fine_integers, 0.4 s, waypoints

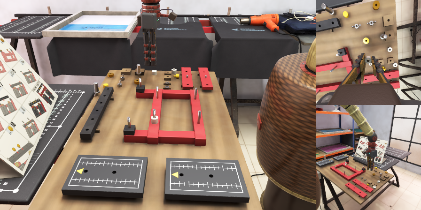R 596 -198 121, 1 0 -100, 0 -100 0, 20. Camera 370 729 461, 18 -85 -50, -98 -21 -1
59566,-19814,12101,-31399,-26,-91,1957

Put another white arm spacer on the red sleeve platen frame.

54203,-4809,14128,-31379,-26,13,1363
